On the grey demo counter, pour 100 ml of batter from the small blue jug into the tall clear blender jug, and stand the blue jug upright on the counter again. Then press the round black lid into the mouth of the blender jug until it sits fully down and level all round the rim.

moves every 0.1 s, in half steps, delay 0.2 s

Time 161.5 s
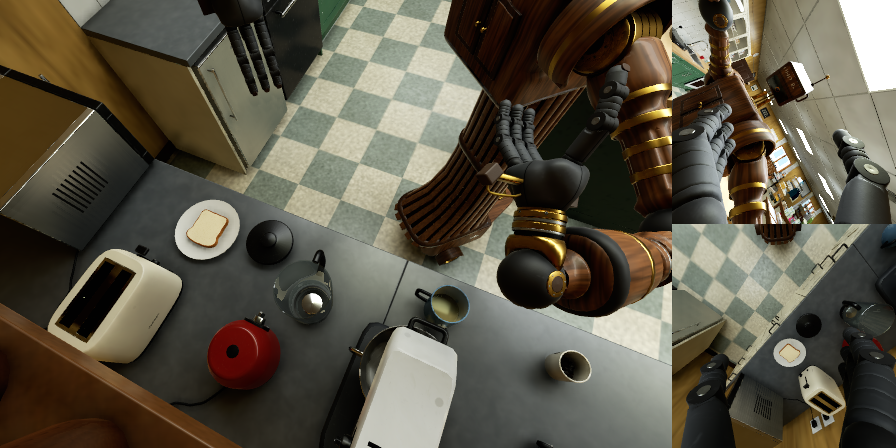C565 R454612386500600500536500407126t500425645i523574647m500574647r477574647e514583440 L568590329521460589535418454118t500568645i523433647m500433647r477433647e634638302

L505512493517512502500
hold
hold
hold
hold
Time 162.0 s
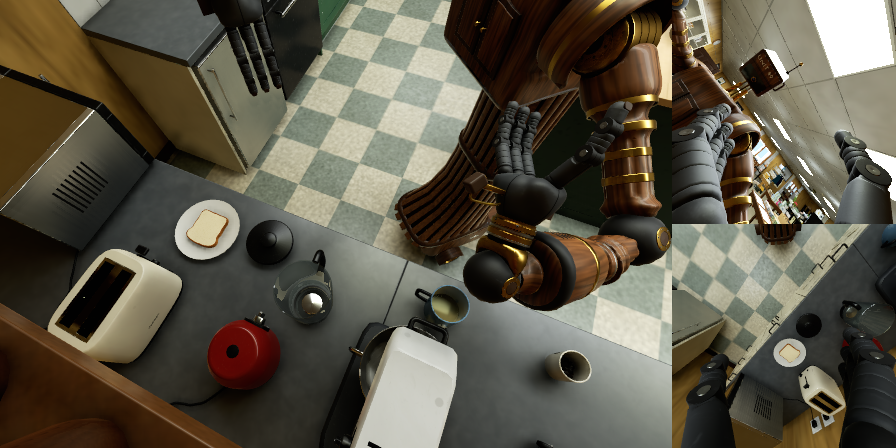C565 R454612386500600500536500407126t500425645i523574647m500574647r477574647e514583440 L569593326533445577531429436119t500569645i523433647m500433647r477433647e627652306

hold
L501498502
hold
L501498502
hold
hold
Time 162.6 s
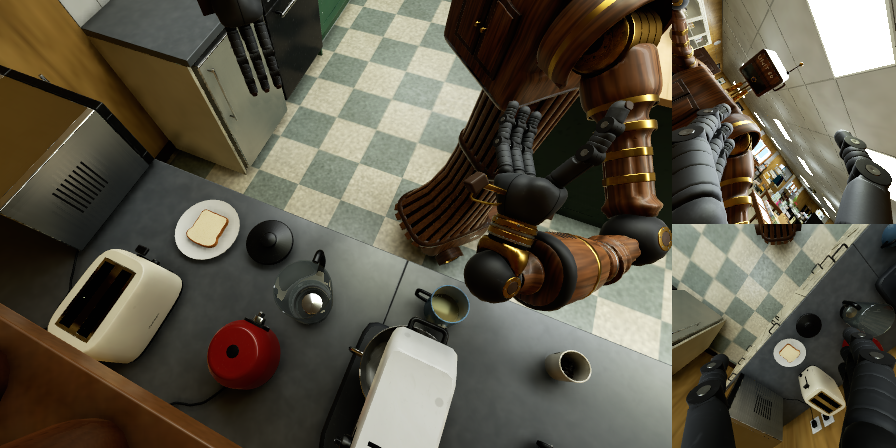C565 R454612386500600500536500407126t500425645i523574647m500574647r477574647e514583440 L569592326533445577531429436119t500569645i523433647m500433647r477433647e628652306

L503512494514510504500
L506524485529520507500
L504536477537528509500
L503548473542534511500
L503558473546538514500
L503562476547540515500
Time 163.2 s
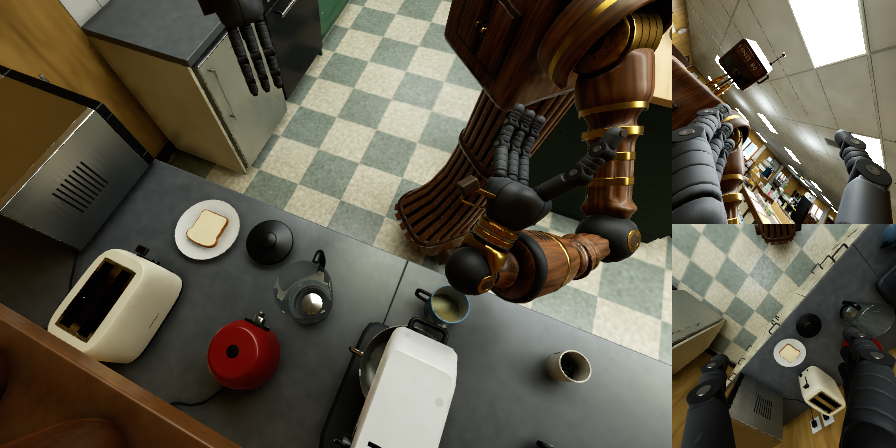C565 R454612386500600500536500407126t500425645i523574647m500574647r477574647e514583440 L571597323545434560524444421119t500569645i523433647m500433647r477433647e621664312

L502568478546540518500
L501574481545540519500
R501498502 L495580482543542520500
R496500502 L487586484542542523500
L483590486539542526500
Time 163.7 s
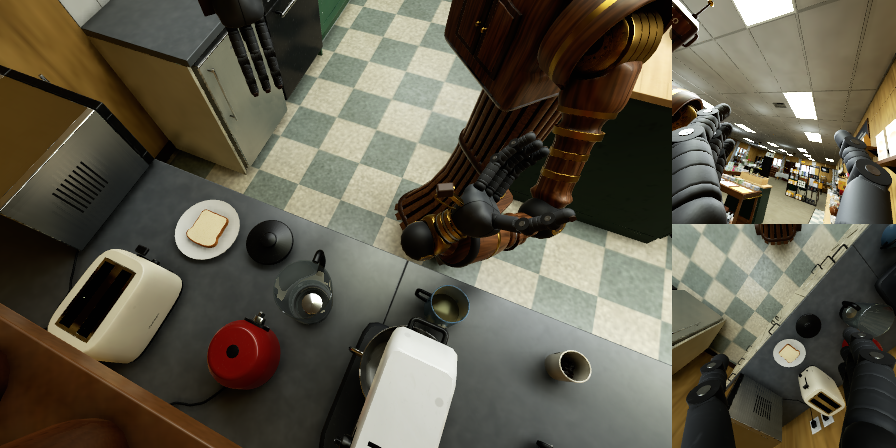C565 R455612385500600500536500407126t500425645i523574647m500574647r477574647e514583440 L572616314569428506495486401119t500570645i523433647m500433647r477433647e608687336

L485594490538542527500
L487596493537540530500
L488598495534538534500
L488600495534538536500
L486600496534536536500
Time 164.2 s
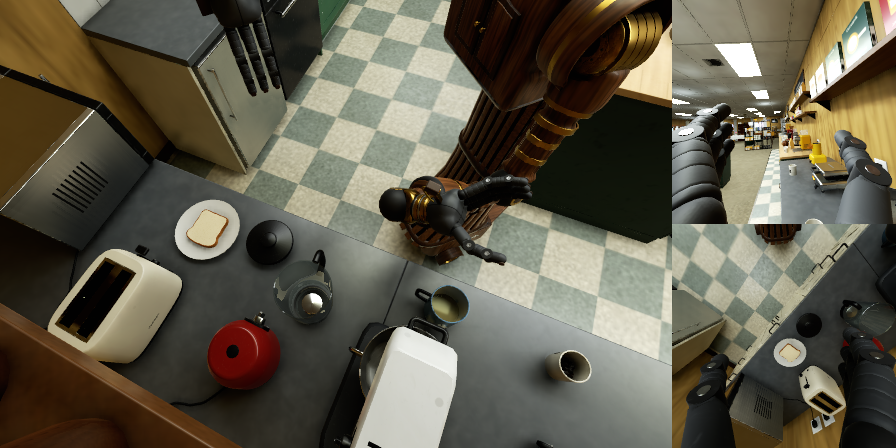C565 R454613386500600500536500407126t500425645i523574647m500574647r477574647e514583440 L567642309575454453455516412119t500570645i523433647m500433647r477433647e600699364

L485600497533532539500
L483600498531530540500
L479600500534528541500
L479598503535526540500
L476596506535524540500
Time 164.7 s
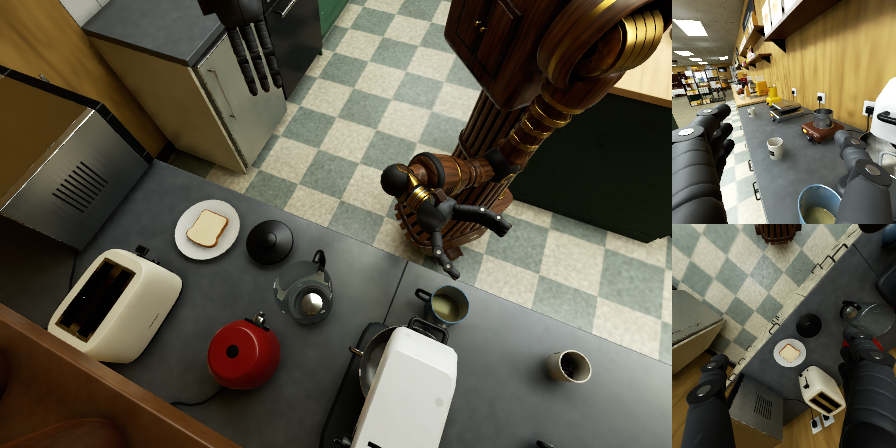C565 R454613386500600500536500407126t500425645i523574647m500574647r477574647e514583440 L563672308562500422423517438119t500570645i523433647m500433647r477433647e601702382

L476592511536524537500
L476578515535522531500
L479562516531518524500
L486542512522512515500
L491524509514506508500
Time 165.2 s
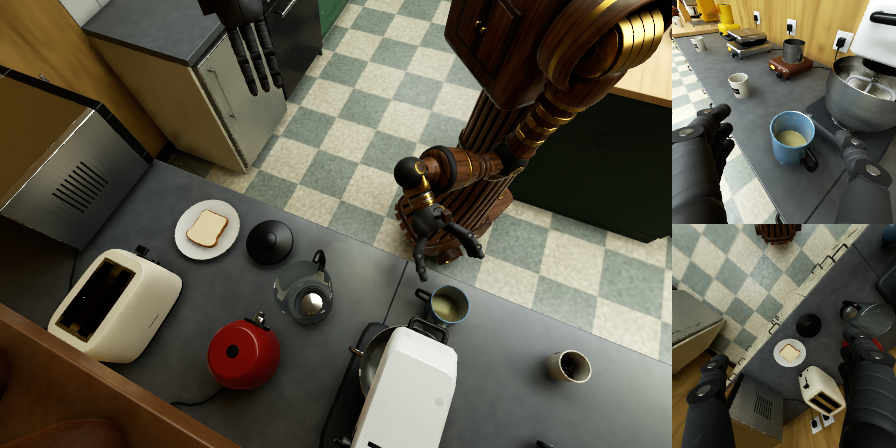C565 R454612386500600500536500407126t500425645i523574647m500574647r477574647e514583440 L555699310536545418408503462119t500570645i523433647m500433647r477433647e609703387

L496510505
hold
hold
hold
L503504496
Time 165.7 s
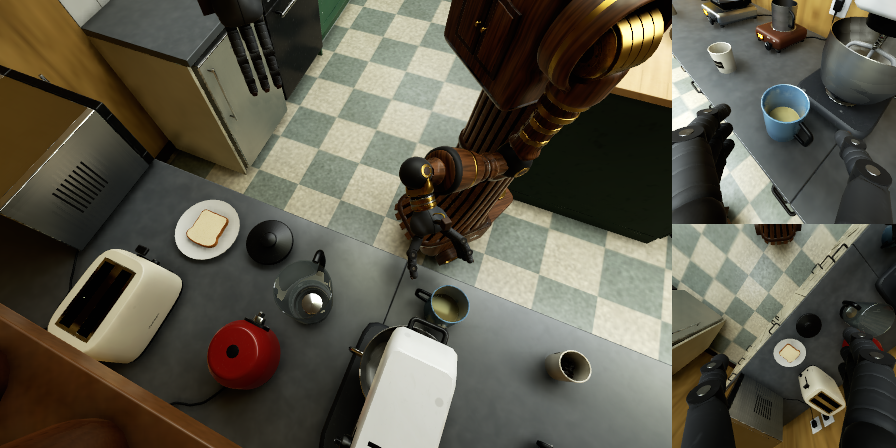C565 R454612386500600500536500407126t500425645i523574647m500574647r477574647e514583440 L553706312527557422406500467119t500570645i523433647m500433647r477433647e611703387

L504512491t500496500i500504500m500504500r500504500
L506522481t500493502i500503501m500503501r500503501
L510532472t500497500i500503500m500503500r500503500
L516542462t500493502i500503501m500503501r500503501
L518548454501502502500t500501499i500501499m500501499r500501499
L520548448t500495501i500502500m500502500r500502500
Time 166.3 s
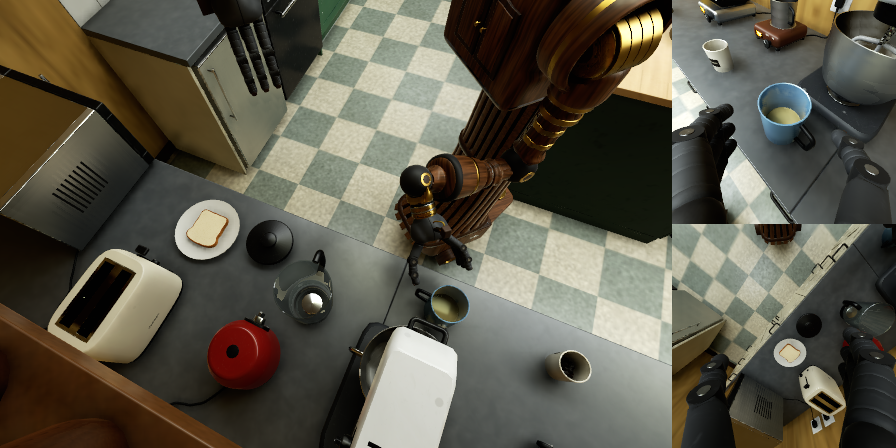C565 R454613386500600500535500406126t500425645i523574647m500574647r477574647e514583441 L554710308527557422405500467112t500565646i523435647m500435647r477435647e615703381

R502500499 L519546447t500500499i500501499m500501499r500501499
R500500500 L516538455t500497500i500502500m500502500r500502500
L512528464t500488501i500507501m500507501r500507501
L510518476t500498500i500501500m500501500r500501500
L505510488500500500500t500492501i500505501m500505501r500505501
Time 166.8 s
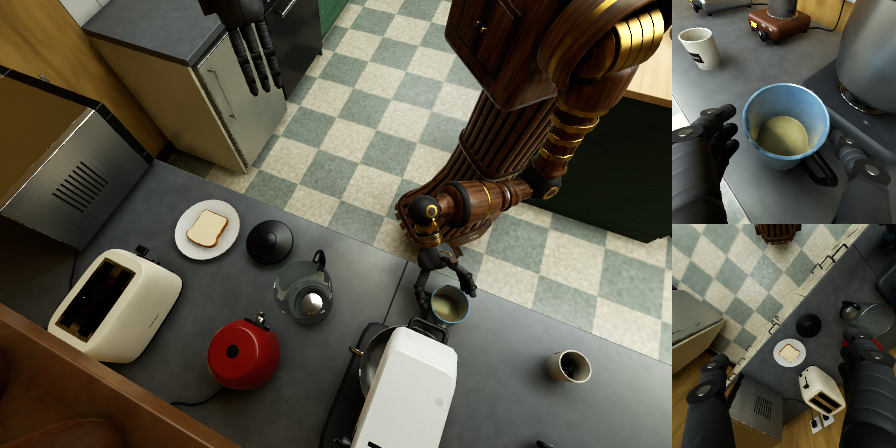C565 R455612385500600500536500407126t500425645i523574647m500574647r477574647e514583440 L558722295526557422405500468106t500562646i523438647m500438647r477438647e624701366

Lt500503498i500500499m500500499r500500499
L499500498t500496500i500503500m500503500r500503500
R498500501 Lt500487500i500508500m500508500r500508500
Lt500475500i500514501m500514501r500514501
L501498502t500472497i500515500m500515500r500515500
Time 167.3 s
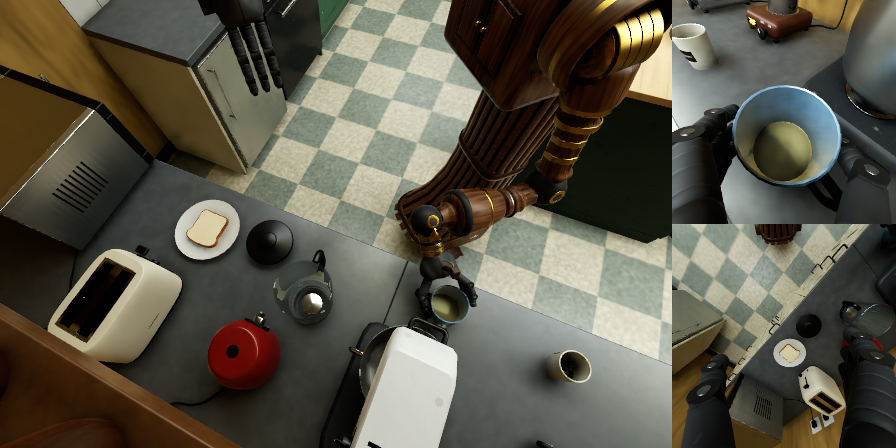C565 R454612386500600500536500407126t500425645i523574647m500574647r477574647e514583440 L560726291526557422405500468096t500556646i523443647m500443647r477443647e626700363

Lt500473497i500514500m500517500r500516500
R503498501 Lt500473496i500514500m500518500
hold
hold
hold
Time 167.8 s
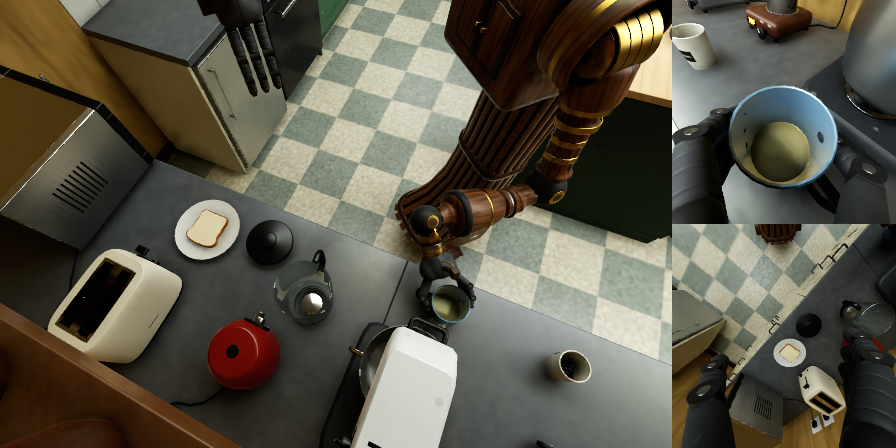C565 R454613386500600500536500407126t500425645i523574647m500574647r477574647e514583440 L560726291526557422405500468085t500549646i523450647m500447647r477448647e626700363

hold
L500490500
L498478501
L490458503
L480442504500502500500
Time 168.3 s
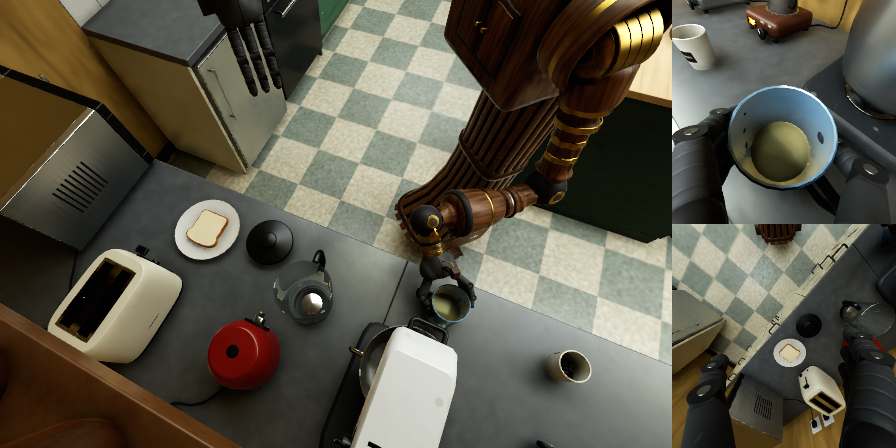C565 R454613385500600500536500407126t500425645i523574647m500574647r477574647e514583440 L560725291527557423405500468085t500549645i523449647m500447647r477448647e625700362

L467430507506510494500
L457426510510518490500
L452432508513522486500
L453440505514524483500
L453448505514526483500
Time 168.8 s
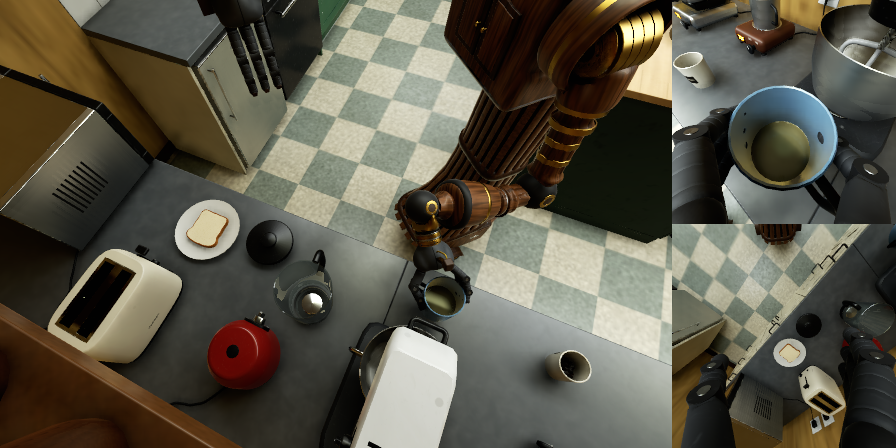C565 R454612385500600500536500407126t500425645i523574647m500574647r477574647e514583440 L553711292523560423403505475085t500549645i523449647m500447647r477448647e618699360

L455454504512526484500
L454460503510526485500
L454462503509526484500
R502498504 L454464503508526482500
L454466503508528482500
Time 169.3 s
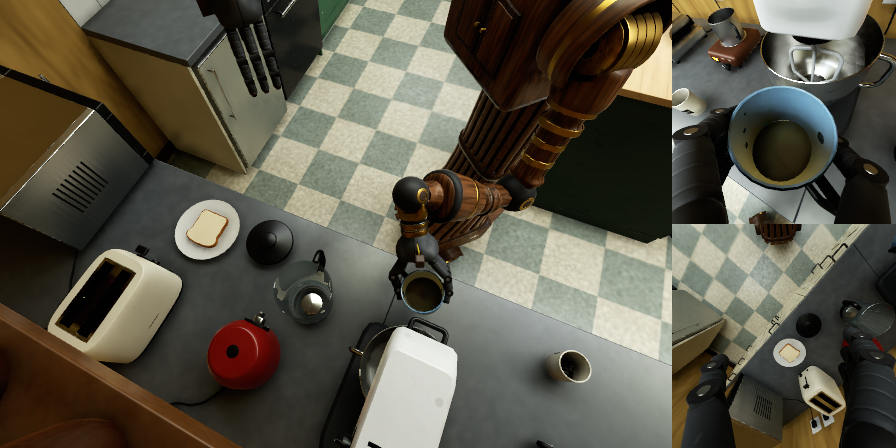C565 R454613385500600500536500407126t500425645i523574647m500574647r477574647e514583440 L538697293514566426403524504085t500549645i523449647m500447647r477448647e604697357

R500498504 L451466502508528482500
L445468500507526480500
L445472500506526481500
L447472499505526479500
L448472501504524477500
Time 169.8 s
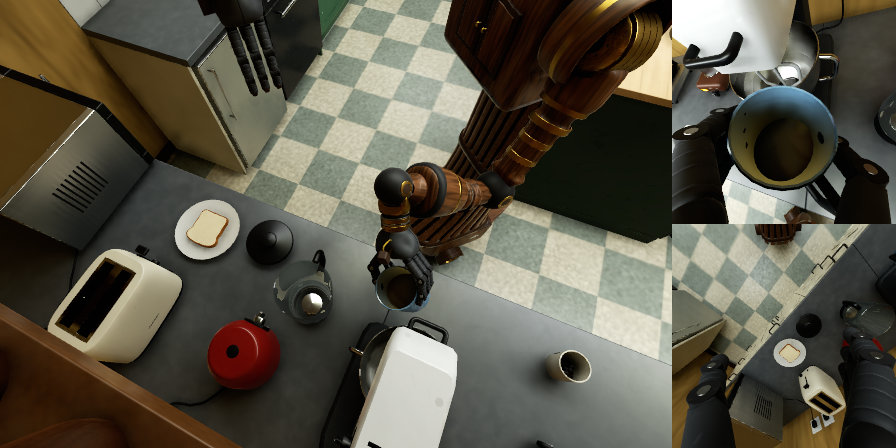C565 R454612386500600500536500407126t500425645i523574647m500574647r477574647e514583440 L523688292508570429414540530085t500549645i523449647m500447647r477448647e589693357

L448472501502524478500
R503498501 L448476501501524477500
L445476500502522474500
L442478502501518472500
L443480504498516471500
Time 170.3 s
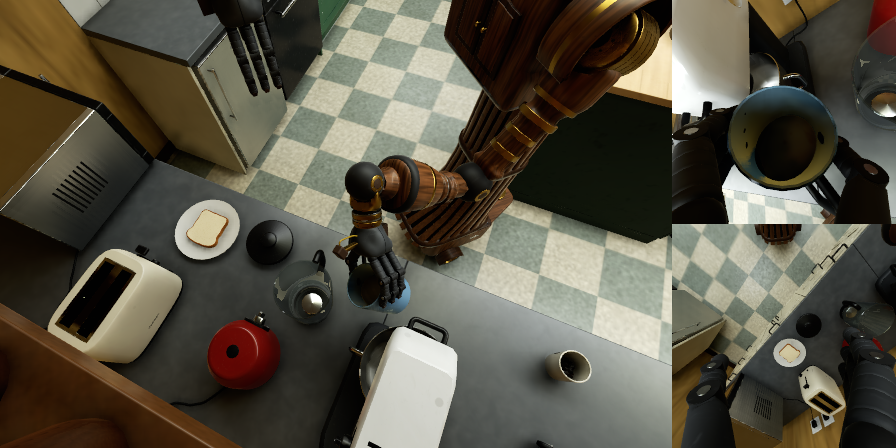C565 R454612385500600500536500407126t500425645i523574647m500574647r477574647e514583440 L509683292506570429432555548085t500549645i523450647m500447647r477448647e574687359

L446484505497512470500
L451486506497508470500
L461488508497504474500
L472490506497500479500
L484494504499500485500
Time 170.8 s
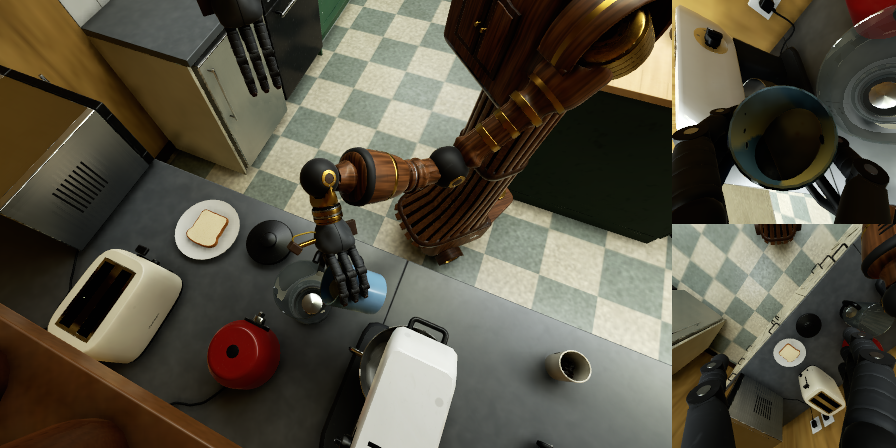C565 R454613385500600500536500407126t500425645i523574647m500574647r477574647e514583440 L493679293518566427459573555085t500550645i523450647m500447647r477449647e557675363

L492496502t500470496i500517499m500519499r500518499
L497496504499500498500
L501494502499500498500
hold
hold
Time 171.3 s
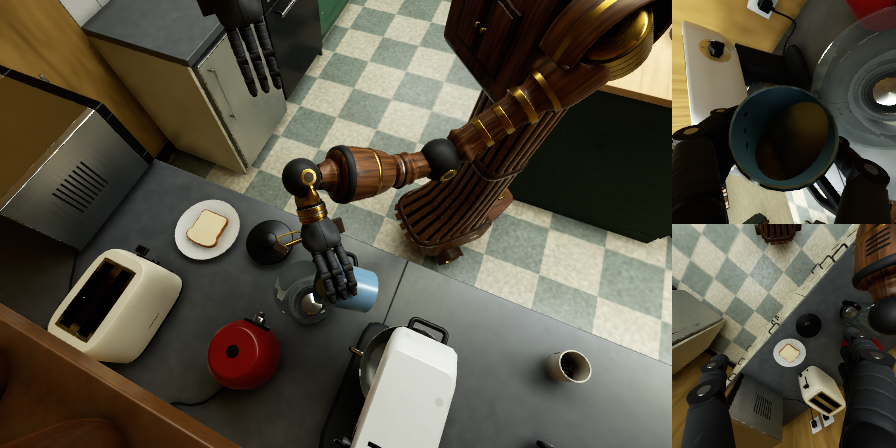C565 R454613385500600500536500407126t500425645i523574647m500574647r477574647e514583440 L489678293525563426466577554085t500550645i523451647m500448647r477449647e551669364

L499496503499500494500
L500494504499500489500
L500490504499500489500
R503498501 L501492502499500489500
L500492500500500491500
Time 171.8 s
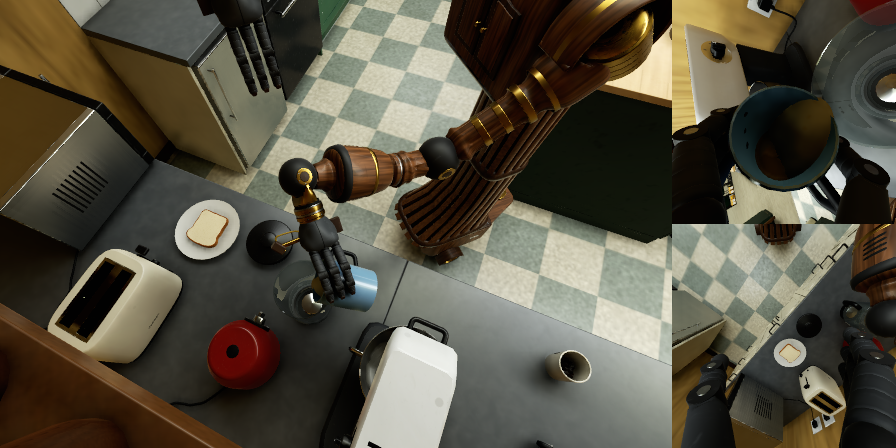C565 R454613386500600500535500406126t500425645i523574647m500574647r477574647e514583441 L489678293528561426470579554085t500550645i523451647m500448647r477449647e550668365

L498494501500500491500
L498494501500500491500
L499494503500500491500
L499492503500500491500
L497492504498500492500
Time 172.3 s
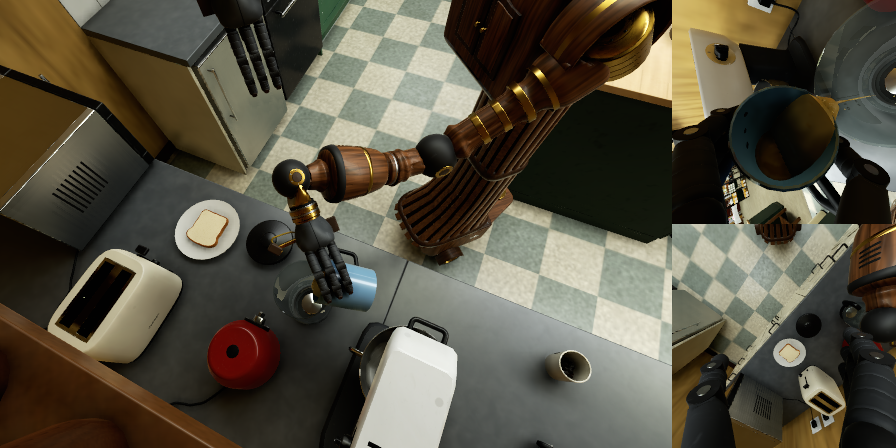C565 R454613385500600500536500407126t500425645i523574647m500574647r477574647e514583440 L489677293533558425477581553085t500550645i523451647m500448647r477449647e548665364

L497494504499500494500
L499494503499500494500
L499494503499500494500
L499496503501500493500
L499496503
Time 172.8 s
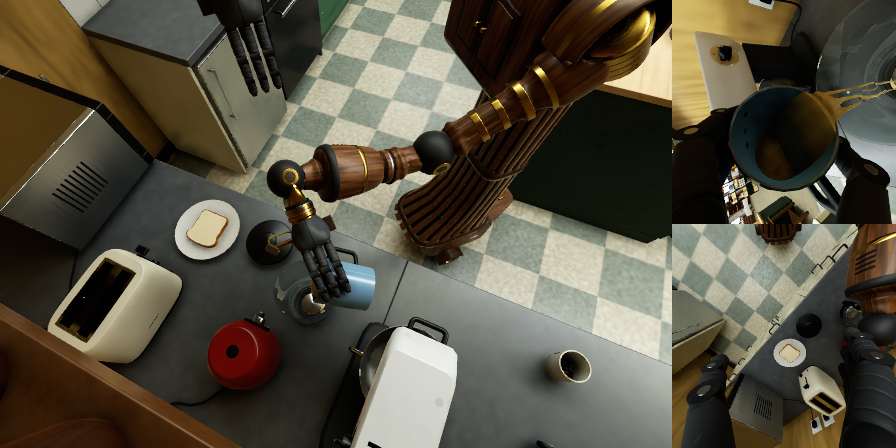C565 R454613386500600500536500407126t500425645i523574647m500574647r477574647e514583440 L488676293537555425482583552085t500550645i523451647m500448647r477449647e546663364

L499494503500500496500
R503498501
L501496502498500496500
hold
L501496502501500497500
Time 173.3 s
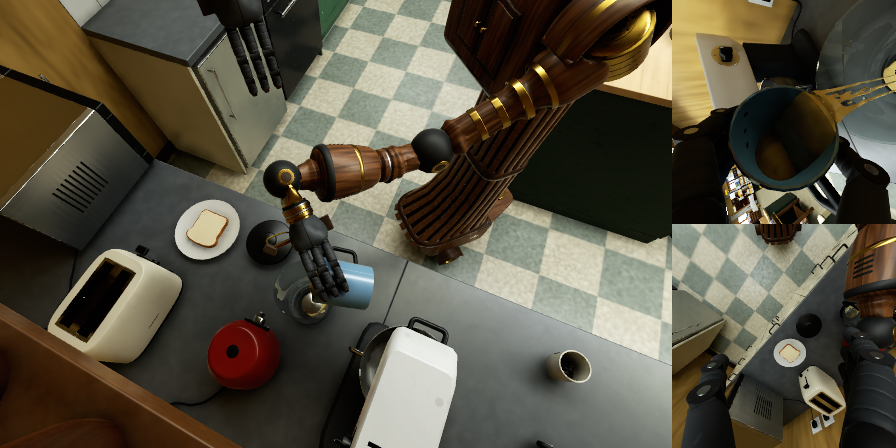C565 R454613386500600500536500407126t500425645i523574647m500574647r477574647e514583440 L488676293539553425485584552085t500550645i523451647m500448647r477449647e545661364

R501498502
L501496502
hold
hold
hold
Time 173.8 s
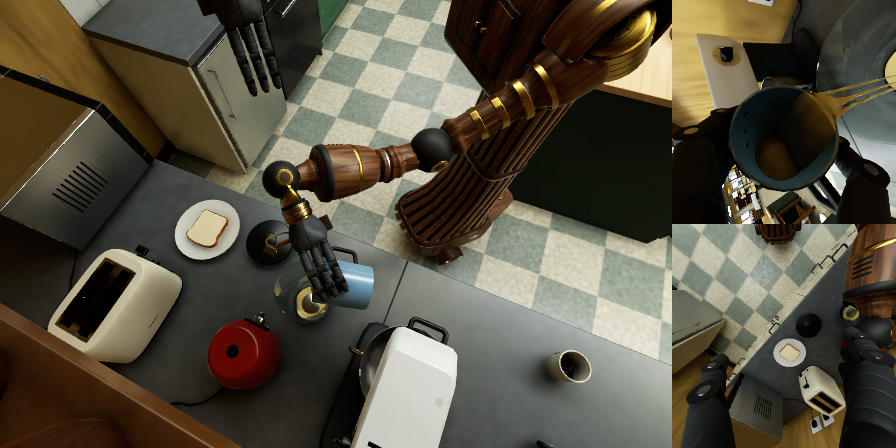C565 R454613385500600500536500407126t500425645i523574647m500574647r477574647e514583440 L487676293539553425486584552085t500550645i523451647m500448647r477449647e545660364

hold
L501496502499500498500
L499494503500500496500
L499494503499500494500
L502494504499500494500
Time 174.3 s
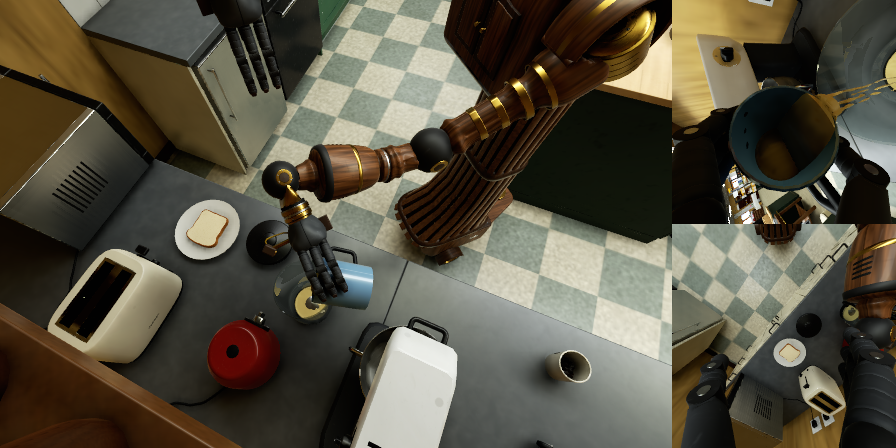C565 R454613385500600500536500407126t500425645i523574647m500574647r477574647e514583440 L487676293540552425487584552085t500550645i523451647m500448647r477449647e544660364

R504498503
R499498503 L496494502500502496500
L496496502
hold
hold
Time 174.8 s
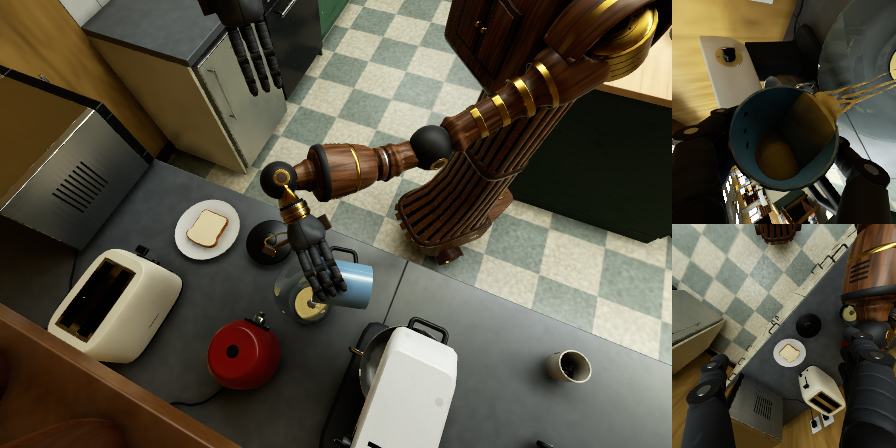C565 R454612385500600500536500407126t500425645i523574647m500574647r477574647e514583440 L487675293542550424491585552085t500550645i523451647m500448647r477449647e544658364

hold
R504498500
hold
hold
hold
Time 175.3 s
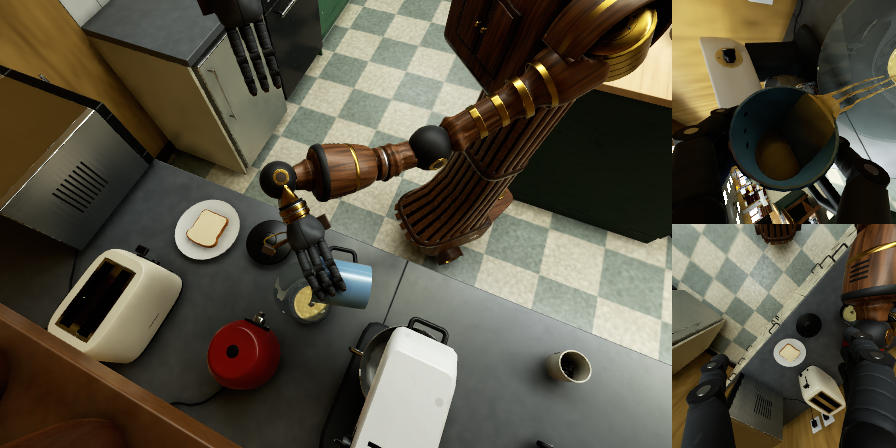C565 R454612385500600500536500407126t500425645i523574647m500574647r477574647e514583440 L487675293542550424491585552085t500550645i523451647m500448647r477449647e543658364

hold
hold
L501496502499500498500
L501494502500500496500
L499496503500500496500
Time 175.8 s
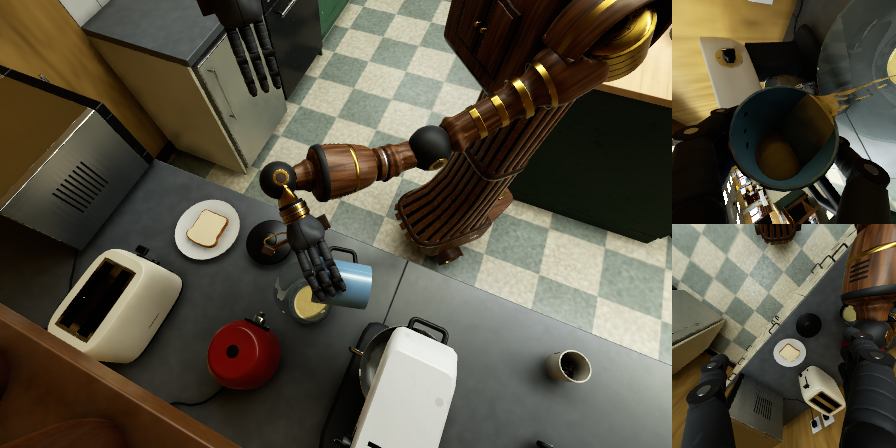C565 R454613385500600500536500407126t500425645i523574647m500574647r477574647e514583440 L487675293542550424491585552085t500550645i523451647m500448647r477449647e543658364

hold
L503498501499500503500
L505498502500500509500
L509502500502500517500
L511502499503500521500
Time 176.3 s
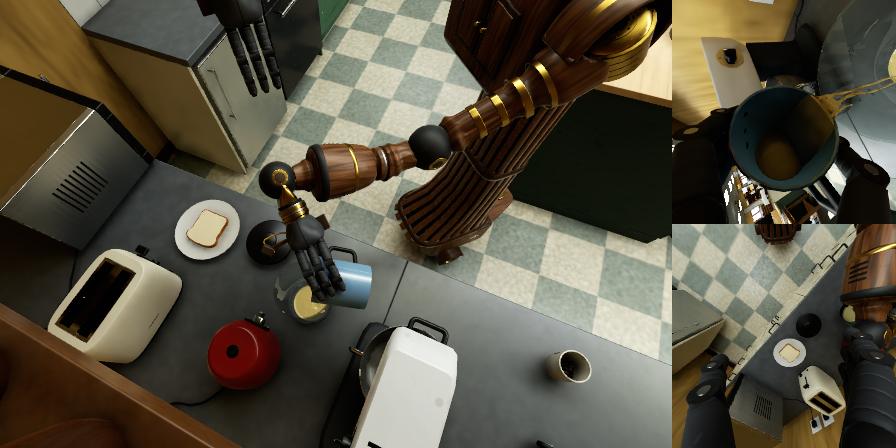C565 R454613385500600500536500407126t500425645i523574647m500574647r477574647e514583440 L487675293542550424491585551085t500550645i523451647m500448647r477449647e543658364

L512504500503500521500
L510504501503500521500
L507502501501500518500
L504500500500498513500
L503500501
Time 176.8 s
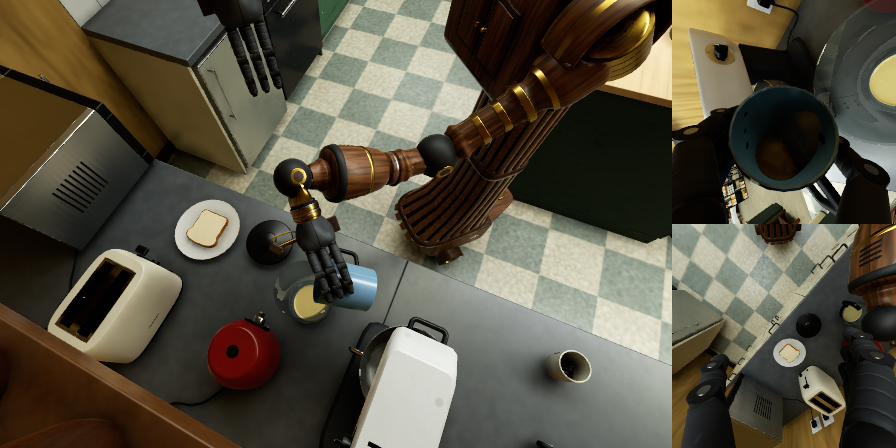C565 R454613385500600500536500407126t500425645i523574647m500574647r477574647e514583440 L489677293530559426474580554085t500550645i523451647m500448647r477449647e548666364

hold
L502496504
R503498501
L500496500499500498500
L498492501498500488500
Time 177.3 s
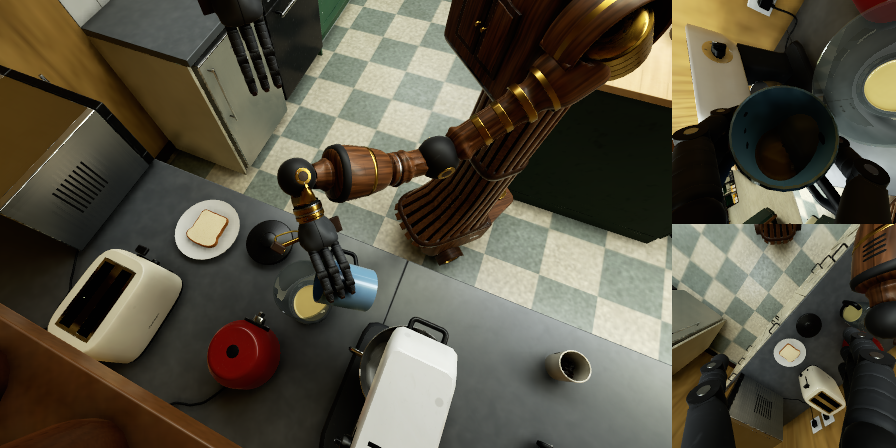C565 R454612386500600500536500407126t500425645i523574647m500574647r477574647e514583440 L489677293528561426470579554085t500550645i523451647m500448647r477449647e550667364

L495488503498500476500
R501498502 L491488505498500471500
L490488503498502471500
L493490504497502479500
L495492503499500485500
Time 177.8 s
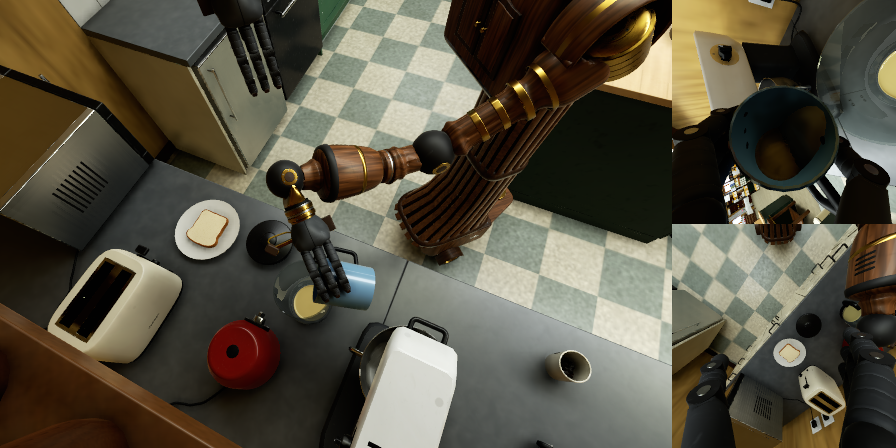C565 R454613385500600500536500407126t500425645i523574647m500574647r477574647e514583440 L488676293538554425484584552085t500550645i523451647m500448647r477449647e546662364

L496496502499500489500
hold
L504498503501500502500
L505498502501500511500
L510502501502500520500
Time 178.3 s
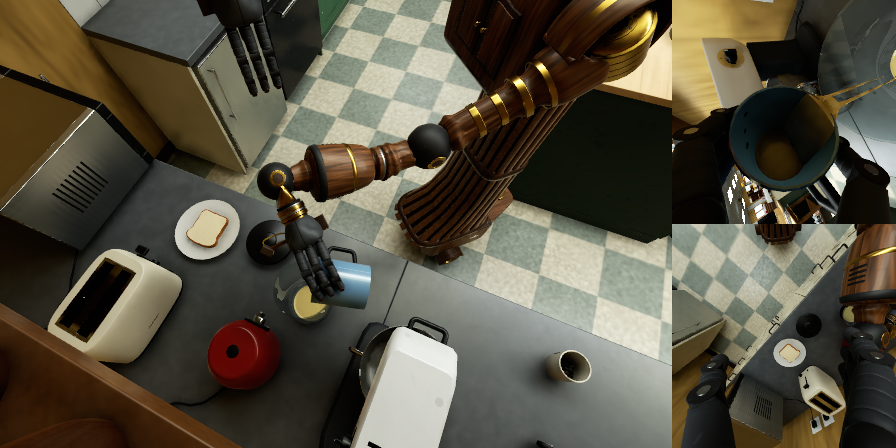C565 R454613385500600500536500407126t500425645i523574647m500574647r477574647e514583440 L487675293543549424494586551085t500550645i523451647m500448647r477449647e542656364

L512504500503500526500
L512506500504500528500
L512506500503500526500
hold
L503498501499500503500
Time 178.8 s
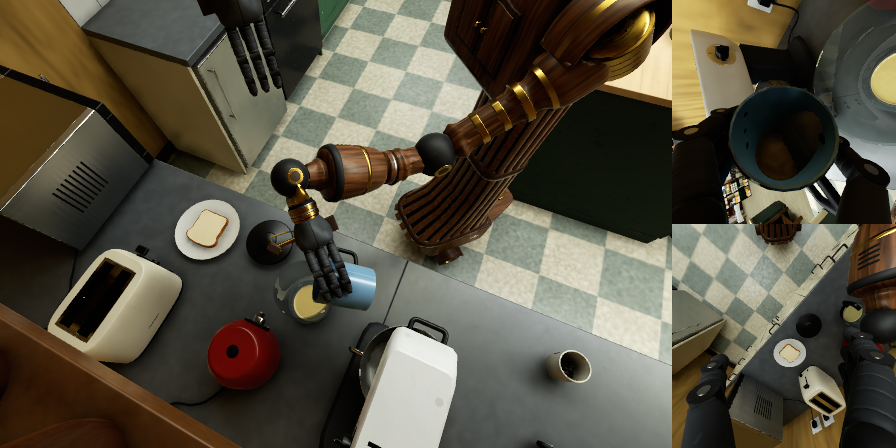C565 R454612386500600500536500407126t500425645i523574647m500574647r477574647e514583440 L489677293531559425475581553085t500550645i523451647m500448647r477449647e547665364

hold
hold
L504496500501500502500
L509496500501500506500
L518498499500500513500
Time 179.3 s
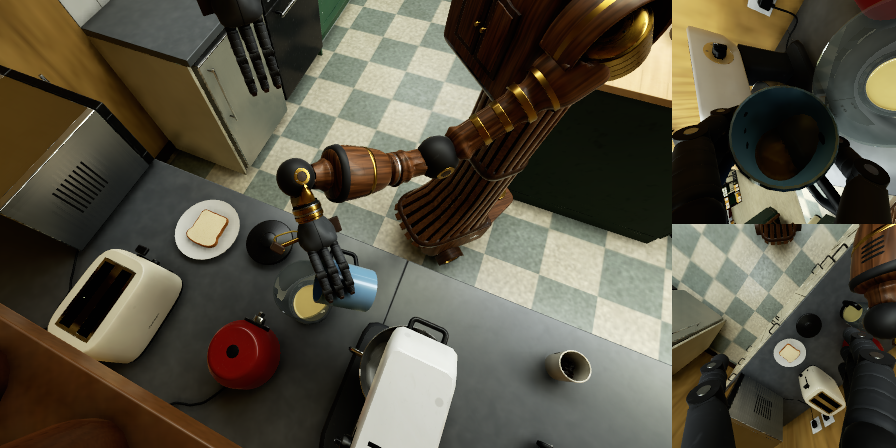C565 R454613386500600500536500407126t500425645i523574647m500574647r477574647e514583440 L489677293529560425472580553085t500550645i523451647m500448647r477449647e549667365

R504498503 L530498500502498520500
L543502499503496526500
R502498504 L549506498503494530500
R501498502 L552510499503492530500
L556512499500486530500
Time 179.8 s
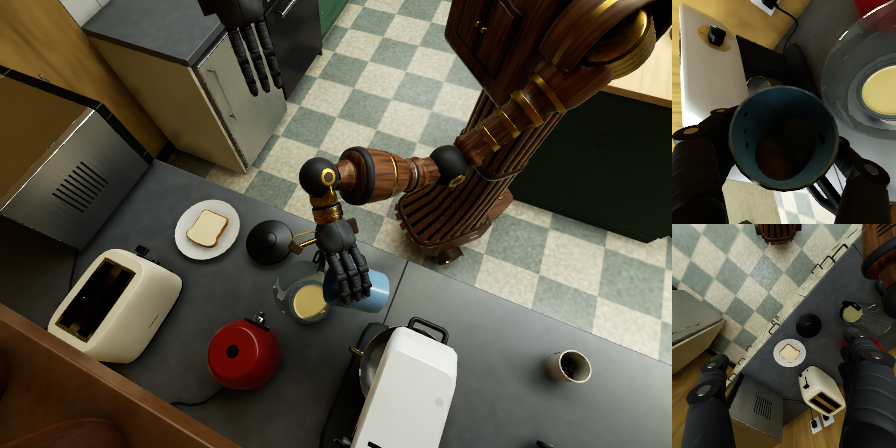C565 R454612386500600500536500407126t500425645i523574647m500574647r477574647e514583440 L497678292518566427456572554085t500550645i523451647m500448647r477449647e557675363

L559516500500482530500
L560516501501480527500
R503498501 L560518501498478526500
L560520501497476524500
L558520502496474523500
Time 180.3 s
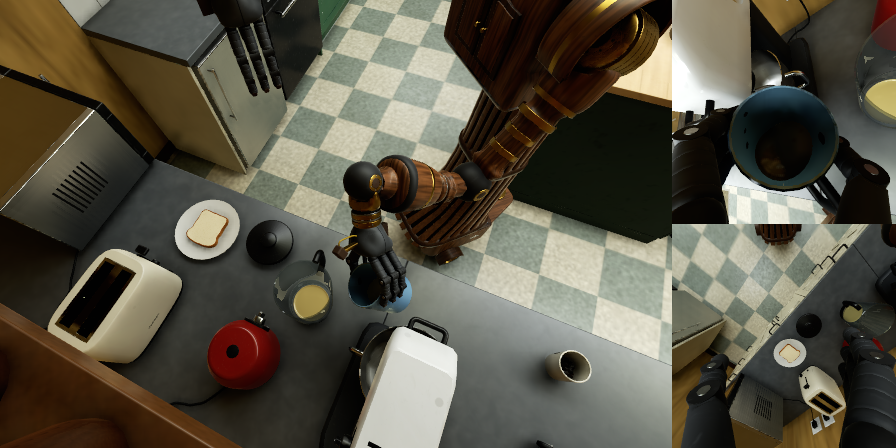C565 R454612386500600500536500407126t500425645i523574647m500574647r477574647e514583440 L512683292509570430430554546085t500550645i523451647m500448647r477449647e573687359

L557522503495474521500
L555524504495474521500
L552524503493472520500
L551526502493472520500
L551528502492474518500
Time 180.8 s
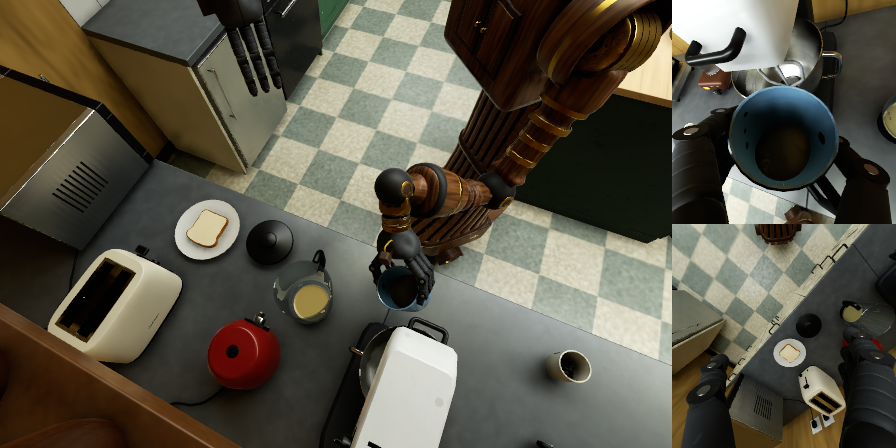C565 R454613385500600500536500407126t500425645i523574647m500574647r477574647e514583440 L527690293510570429410538524085t500550645i523451647m500448647r477449647e590694357

L551530502492474518500
L550532500489472517500
L548536501489472517500
L548538501487474518500
L547542499486474517500
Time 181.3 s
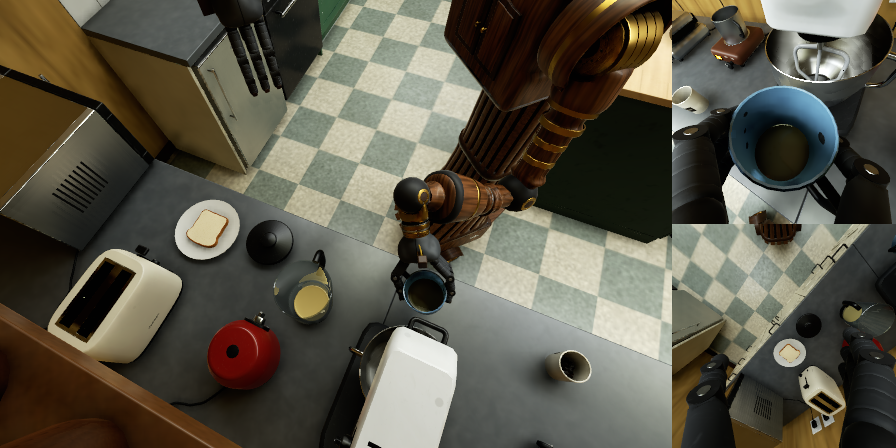C565 R454612385500600500536500407126t500425645i523574647m500574647r477574647e514583440 L542699293517565426402521496085t500550645i523451647m500448647r477449647e605697357

L548550496485474515500
L550560495485476515500t500469495i500517499m500520499r500518499
L547568495487480514500
L537564496492488507500
L524554498
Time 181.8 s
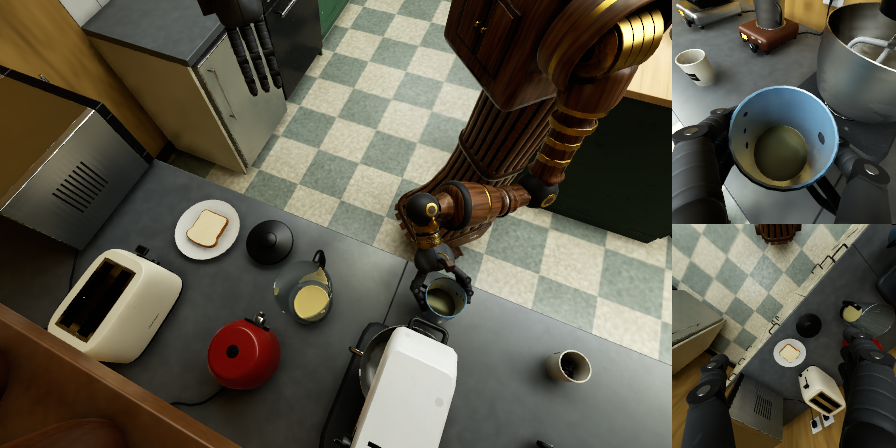C565 R454612385500600500536500407126t500425645i523574647m500574647r477574647e514583440 L555714291525558423404503471085t500550645i523451647m500448647r477449647e619700360

R501498502 L513538502
L505522504
R503498501 L501508502
L500500500501500502500
R500500500
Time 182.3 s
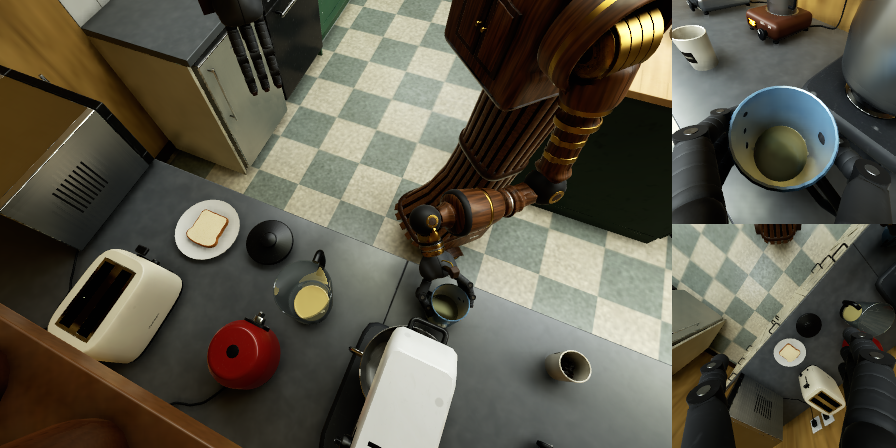C565 R454612386500600500536500407126t500425645i523574647m500574647r477574647e514583441 L560726291527557422405501468085t500550645i523451647m500448647r477449647e625700363

hold
L503500501t500477498i500513500m500515500r500514500
Lt500492500i500504500m500505500r500505500
L499498503t500501500i500499500m500499500r500499500
Lt500502500i500498500m500498500r500498500
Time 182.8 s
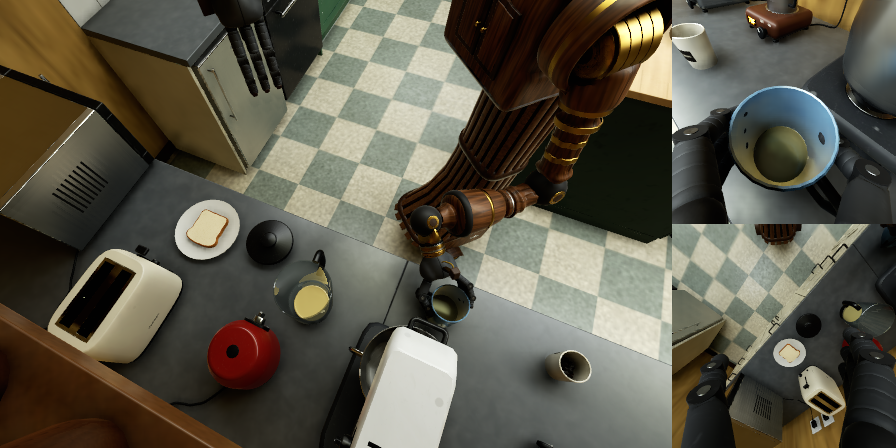C565 R454613385500600500536500407126t500425645i523574647m500574647r477574647e514583440 L560726291526558423405500468085t500551645i523451647m500448647r477449647e626700362

L500500500t500502500i500497500m500497500r500497500
R500498500 Lt500503500i500496500m500496500r500496500
Lt500510500i500491500m500492500r500491500
Lt500509500i500493500m500495500r500494500
Lt500506500m500498500
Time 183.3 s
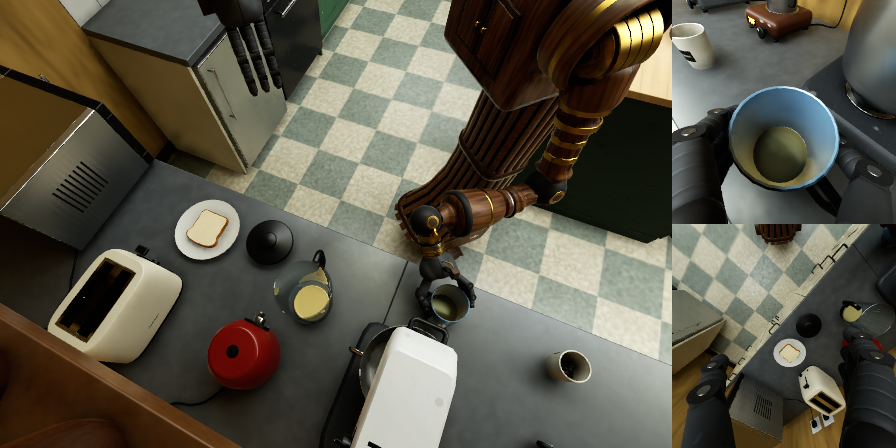C565 R454612386500600500536500407126t500425645i523574647m500574647r477574647e514583440 L560726291526558423405500468093t500554645i523446647m500444647r477445647e625700363

hold
hold
hold
L502498504t500503500i500497500m500497500r500497500
R504498503 L499490507t500505500i500494500m500495500r500495500
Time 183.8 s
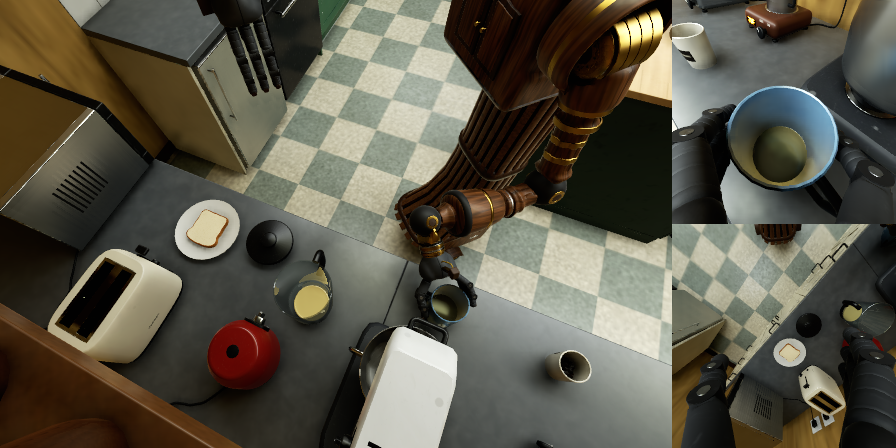C565 R454613385500600500536500407126t500425645i523574647m500574647r477574647e514583440 L559727291526558423405500468104t500561645i523441647m500440647r477440647e625700363

L496482514502502499500t500505500
L485468527505506497500
L475454538509510495500
L467440548511514494500
L461432553513518495500
